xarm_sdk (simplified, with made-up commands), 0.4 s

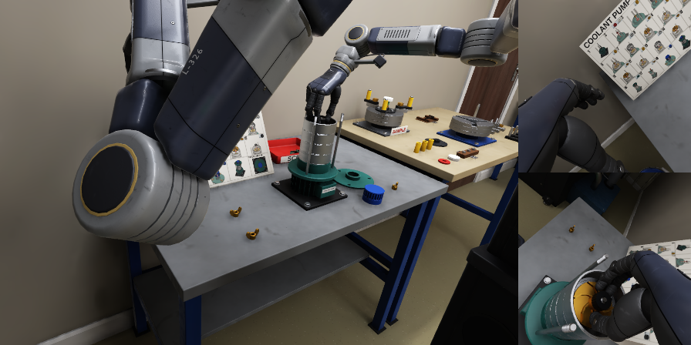R 523 -130 236, 0 0 -100, -21 98 0, 29, tips 15 25 124, 24 69 126, 6 69 125, -10 40 66, -22 39 60. L 383 329 336, 0 0 -100, -100 0 0, 96, tips 15 12 123, 21 -106 124, 4 -106 125, -13 -107 122, -28 -104 102. Base. Camera -221 424 491, 81 -40 -43, -41 -91 8
right.set_servo_cartesian([523.1, -130.3, 236.2, 179.9, 0.2, -168.1])
right.set_gripper_position(255)
right.move_thumb(14.5, 25.0, 124.1)
right.move_index(24.1, 68.8, 125.6)
right.move_middle(6.0, 68.9, 125.3)
right.move_ring(-9.9, 40.3, 65.8)
right.move_little(-21.7, 38.6, 59.8)
left.set_servo_cartesian([382.8, 328.8, 336.2, -179.8, 0.0, -90.2])
left.set_gripper_position(850)
left.move_thumb(15.0, 12.0, 123.1)
left.move_index(21.1, -105.7, 124.2)
left.move_middle(4.0, -106.2, 125.3)
left.move_ring(-12.6, -106.9, 121.5)
left.move_little(-28.2, -104.4, 102.2)
base.move(0.0, 0.0, 0.0)

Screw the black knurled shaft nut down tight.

right.set_servo_cartesian([523.2, -128.7, 237.2, 180.0, 0.2, -152.1])
right.set_gripper_position(254)
right.move_thumb(14.5, 25.3, 124.1)
right.move_index(23.3, 69.2, 125.6)
right.move_middle(5.5, 68.5, 125.2)
right.move_ring(-9.9, 40.3, 65.7)
right.move_little(-21.4, 38.6, 59.8)
left.set_servo_cartesian([382.8, 329.9, 335.9, -179.9, -0.2, -90.2])
base.move(0.1, 0.0, 0.0)
